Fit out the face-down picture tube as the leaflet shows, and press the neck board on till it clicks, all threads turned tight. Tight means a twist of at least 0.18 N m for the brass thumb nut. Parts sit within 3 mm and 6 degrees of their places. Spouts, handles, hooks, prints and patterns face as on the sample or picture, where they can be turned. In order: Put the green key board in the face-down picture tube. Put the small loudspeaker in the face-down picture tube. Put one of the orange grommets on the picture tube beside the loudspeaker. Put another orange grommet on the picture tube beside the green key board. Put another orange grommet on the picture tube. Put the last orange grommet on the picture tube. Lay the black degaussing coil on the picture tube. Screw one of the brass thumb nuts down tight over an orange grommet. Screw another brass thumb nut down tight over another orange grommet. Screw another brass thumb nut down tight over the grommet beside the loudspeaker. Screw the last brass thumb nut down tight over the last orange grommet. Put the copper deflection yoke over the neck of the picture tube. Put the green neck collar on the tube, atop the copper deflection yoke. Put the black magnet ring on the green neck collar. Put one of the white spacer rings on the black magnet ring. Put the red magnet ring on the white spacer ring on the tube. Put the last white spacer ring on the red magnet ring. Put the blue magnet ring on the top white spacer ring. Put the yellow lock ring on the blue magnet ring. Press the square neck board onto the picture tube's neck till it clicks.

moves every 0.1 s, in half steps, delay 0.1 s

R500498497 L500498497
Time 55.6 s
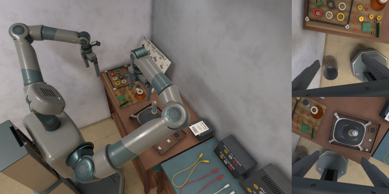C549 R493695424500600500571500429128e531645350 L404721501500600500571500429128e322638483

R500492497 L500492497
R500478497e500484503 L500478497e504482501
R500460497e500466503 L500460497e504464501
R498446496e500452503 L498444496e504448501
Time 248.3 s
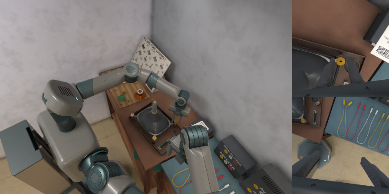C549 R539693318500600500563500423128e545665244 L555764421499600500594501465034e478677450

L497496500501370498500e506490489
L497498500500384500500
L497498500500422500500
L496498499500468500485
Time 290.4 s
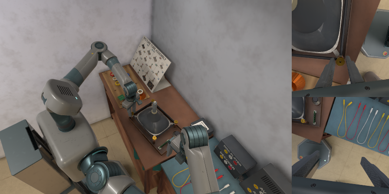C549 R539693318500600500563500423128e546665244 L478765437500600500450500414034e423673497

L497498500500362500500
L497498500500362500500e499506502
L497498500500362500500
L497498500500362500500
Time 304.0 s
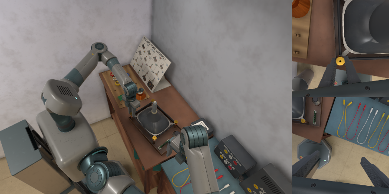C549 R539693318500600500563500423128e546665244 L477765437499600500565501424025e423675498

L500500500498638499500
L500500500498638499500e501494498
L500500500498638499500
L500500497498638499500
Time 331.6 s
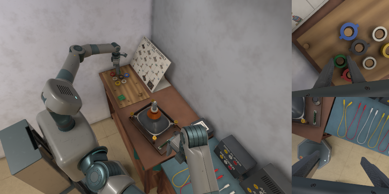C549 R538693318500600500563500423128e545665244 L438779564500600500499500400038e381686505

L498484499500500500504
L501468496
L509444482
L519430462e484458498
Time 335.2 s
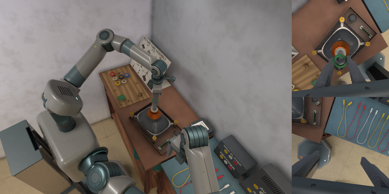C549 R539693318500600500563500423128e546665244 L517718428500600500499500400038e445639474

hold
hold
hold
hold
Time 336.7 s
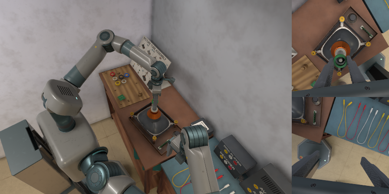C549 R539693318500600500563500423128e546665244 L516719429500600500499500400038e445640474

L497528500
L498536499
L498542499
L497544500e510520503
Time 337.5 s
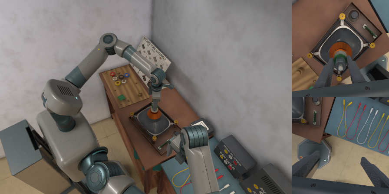C549 R539693318500600500563500423128e546665244 L516732429500600500499500400038e447646476

L497522500
L497512500
hold
hold
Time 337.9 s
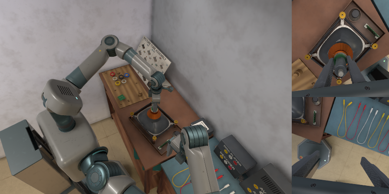C549 R539693318500600500563500423128e546665244 L517737429500600500499500400038e448649476

hold
L497500500500500500510
hold
hold
hold
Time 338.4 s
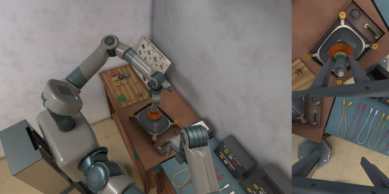C549 R539693318500600500563500422128e546665244 L517737429500600500499500400048e449649476

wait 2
L496482499
L497462500
L497428500e489464492
L497404500e484452488
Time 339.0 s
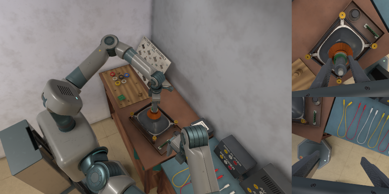C549 R539693318500600500563500423128e546665244 L516733429500600500499500400048e447646476

L496394502e481448488
L490402510e478456493
L474426538500502500500e462472514
L456456569500504500500e441490536
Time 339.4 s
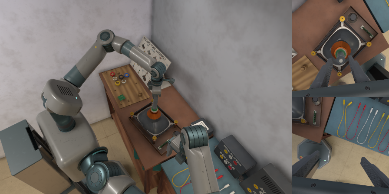C549 R539693318500600500563500423128e546665244 L516718429500600500499500400048e444639474

L441486596500510500500e425510557
L433506610500514500509e418524563
L431522613500518500500e415534564
L431532613500520500500e416540559
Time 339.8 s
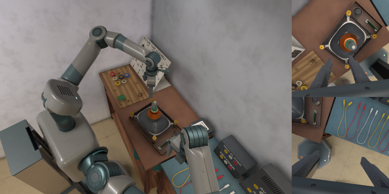C549 R539693318500600500563500423128e546665244 L508713444501600500494500400057e432639483

L430538610500522500500e417544555
L433542610502522501500e417546551
L431546609502522501500e419548545
L431550609502522501500e421546539
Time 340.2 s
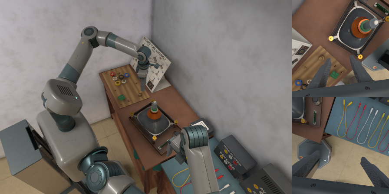C549 R539693318500600500563500422128e545665244 L496720463501600500482500402057e416646493

L434550608500524500500
L435550607500524500500
L435554607500522500500
L434556605502522501500e432546521
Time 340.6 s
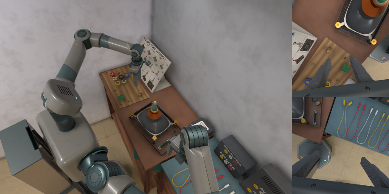C549 R539693318500600500563500423128e545665244 L485729482500600499468500405057e401655500

L434560605502522501500e435542517
L435560604503522500500e440540513
L436560602501522498500e444544511
L438560603501522498500e451540509
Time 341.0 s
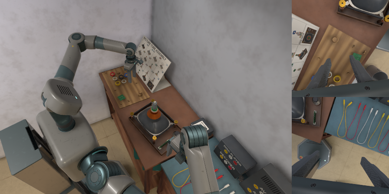C549 R539693318500600500563500423128e545665244 L474739501500600499455499411057e389663503

L439562602500522500500
L437566601502522501500
L439568599503522500500
L439568599503522500500
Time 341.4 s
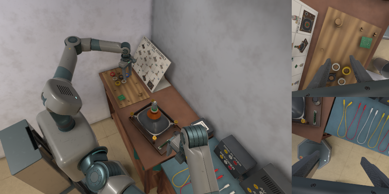C549 R539693318500600500563500423128e545665244 L462752521500600499442499418057e379672505

L439568599503522500500
L441570596500520500500e493534502
L446572589500516500500
L453568580503510500500
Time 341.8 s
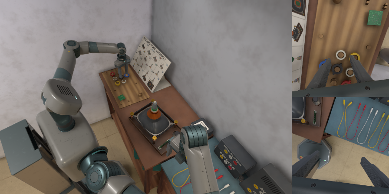C549 R538693318500600500563500423128e545665244 L453763536500600499433499426057e376677505

L464558558503506500500
L475542536
L487524518
hold
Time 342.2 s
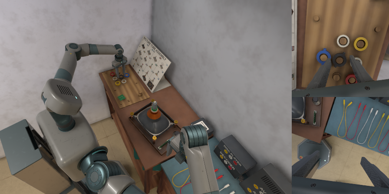C549 R538693318500600500563500423128e545665244 L446774548500600499429499429057e376683505

hold
hold
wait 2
L500498497
L501496496
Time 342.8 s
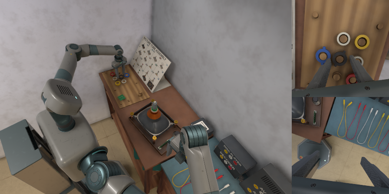C549 R539693318500600500563500423128e546665244 L446775549500600500429500429057e376683505

hold
hold
hold
L499508502
L500516503
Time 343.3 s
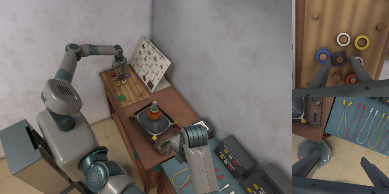C549 R539693318500600500563500423128e546665244 L446775548500600500429500429057e376683505

L499522502
L499522502
hold
hold
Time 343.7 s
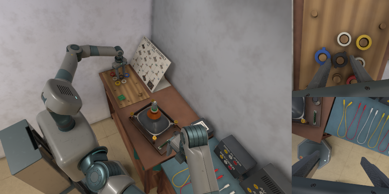C549 R539693318500600500563500423128e545665244 L446778549500600500430500429057e377685505

L497510498500500500485
hold
hold
hold
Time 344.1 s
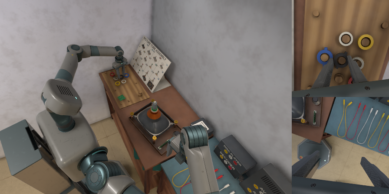C549 R539693318500600500563500422128e546665244 L446778549500600500430500429042e378685505

hold
hold
hold
hold
L496506499500514500500
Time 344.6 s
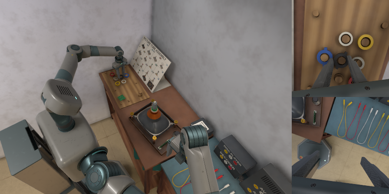C549 R539693318500600500563500423128e546665244 L446778549500600500430500429042e378685505

L496504499500528500500
L496500499500538500500e502496501
L497498498500542500500
L497496498500544500500
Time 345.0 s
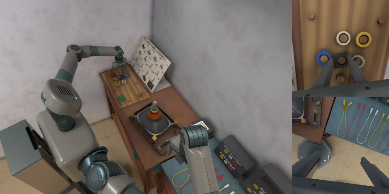C549 R539693318500600500563500423128e546665244 L446778549500600500421500438042e378685505

L498494499500544500500
L498492499500544500500
L498492499500542500515
L498492499500542500500
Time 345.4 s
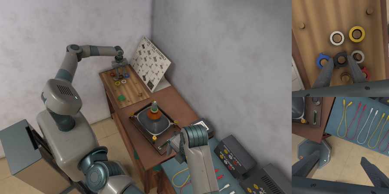C549 R539693318500600500563500423128e546665244 L446778549500600500408500461042e377685505

L498492499500538500500
L500492497500526500500
hold
hold
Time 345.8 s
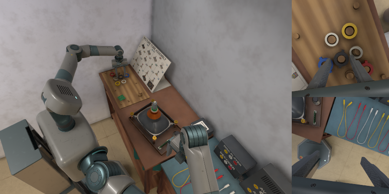C549 R539692318500600500563500423128e546665244 L446777549500600500401500483057e377685505

L498498499
hold
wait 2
L498500499501488498500
Re502500501 L497502498501474498500e504496501
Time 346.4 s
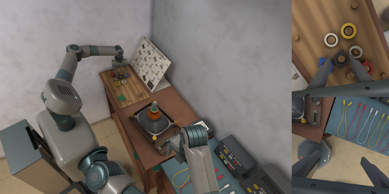C549 R539693318500600500563500423128e546665244 L446777549500600500401500484057e377685505

L496502499500466500500
L496502499500462500500
L498502499500464500500
L497504498500466500500
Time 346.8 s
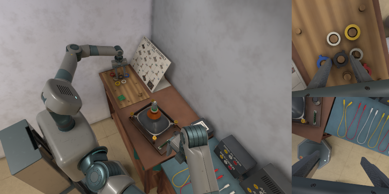C549 R538692318500600500563500423128e545665244 L446777549500600500405500467057e377684505

L497508498500476500500
L496512499
L496510499
hold
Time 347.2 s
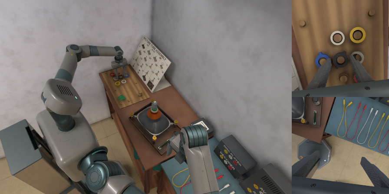C549 R538692318500600500563500423128e546665244 L445778549500600500412500453057e377685505

hold
hold
L496508499499500502485
hold
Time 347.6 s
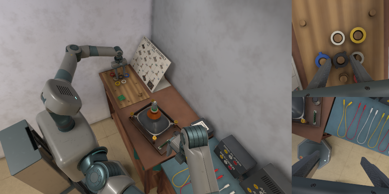C549 R539693318500600500563500422128e546665244 L445778549501600500412501453057e376685505

L498506499499500502497
hold
hold
hold
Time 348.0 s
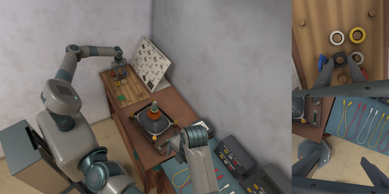C549 R538693318500600500563500423128e546665244 L445779549501600500412501452041e377685505

hold
hold
hold
hold
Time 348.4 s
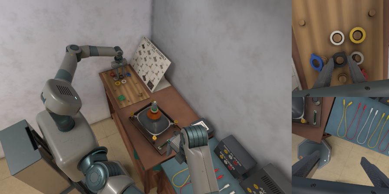C549 R539693318500600500563500423128e546665244 L445779549501600500412500452041e377685505

L497496498
L497486498500500500500
L498482499500486500500
L501484498500472500500
L501490498500460500500e509494502
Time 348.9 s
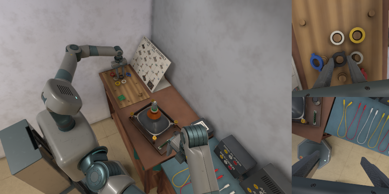C549 R539693319500600500563500422128e546665244 L445777549500600500413500450040e376685505

Re500498500 L501494498500456500500e512492501
L500496500500456500500
L500496500500456500500
L500496500500456500500
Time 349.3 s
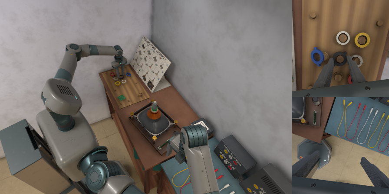C549 R539693318500600500563500422128e545665244 L446776549500600500431500428040e377683505

L500496497500456500517
L500496497500454500500
L500496497500454500500
L500496500500454500500
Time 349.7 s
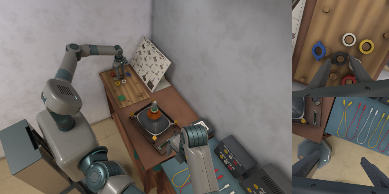C549 R538692318500600500563500423128e545665244 L446776549500600500453500412057e377683505

L500496500500456500500
L500496500500456500500e510494500
L501496498500458500500
L501496498500472500500
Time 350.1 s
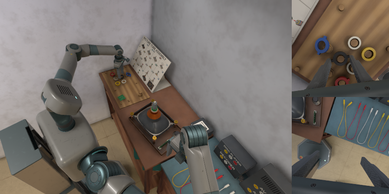C549 R538692318500600500563500423128e545665244 L446776549500600500479500402057e377682505

L500498497500486500500
hold
L498498499
hold
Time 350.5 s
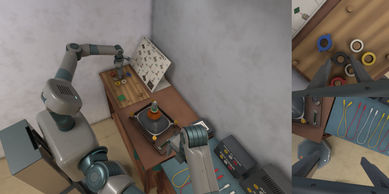C549 R538693318500600500563500423128e545665244 L446775549500600500488500401057e377682505

L498498499500498500500
L498498499500486500500
L498498499500472500500
L500498500500460500500
L500498497500458500500
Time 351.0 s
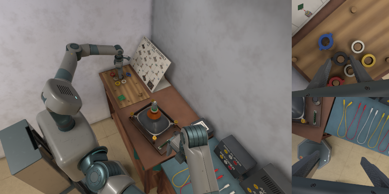C549 R539693318500600500563500423128e545665244 L446775549500600500498500400057e377682505

L500498497500456500500
L500498497500458500500
Re502502501 L498498499500456500500e507494500
L498498499500458500500
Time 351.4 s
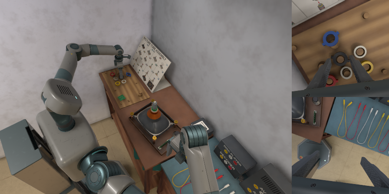C549 R539693318500600500563500423128e545665244 L446775549500600500524500403057e377683505

L498496499500458500500
L498496499500458500500
L498498499500456500500
L498498499500456500500
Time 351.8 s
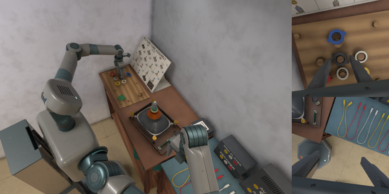C549 R539693318500600500563500423128e545665244 L446775549500600500549500413057e378682505

L498498499500456500500
L498498499500460500500
L498498499500472500500
hold
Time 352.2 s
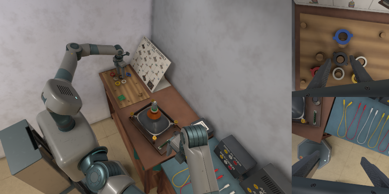C549 R539693318500600500563500423128e545665244 L446775549500600500569500428057e377682505

hold
hold
L500508497
L498516496
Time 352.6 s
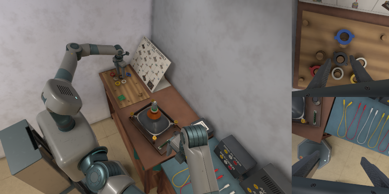C549 R539693318500600500563500423128e545665244 L446775549500600500572500431057e377682505

L498522496e510506500
L498520499
L500512500
hold
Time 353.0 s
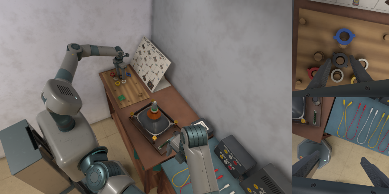C549 R539693318500600500563500423128e545665244 L446779549500600500572500430057e378683505

L498500499
L498498499502500501485
hold
hold
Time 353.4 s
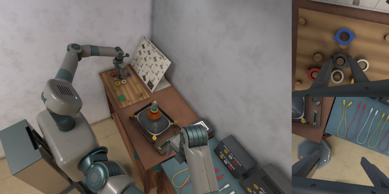C549 R538692318500600500563500423128e545665244 L446780549500600500572500430047e379683505

L498498499500500500492
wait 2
L498484499
L501470496
L510450480
